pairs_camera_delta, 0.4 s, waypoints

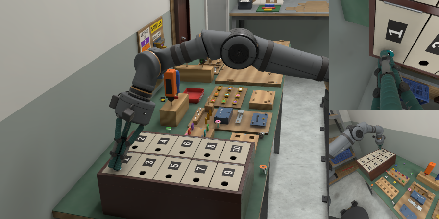R -139 153 1140, -34 93 13, 75 19 63, 5. Base. Camera 755, -6 -91 -41

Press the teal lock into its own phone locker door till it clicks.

position x=+0 y=+12 z=+6 rotation rx=+0.3 ry=+0.4 rz=-1.0 grip=+3 | base forward=+0 left=+0 turn_left=+0.0
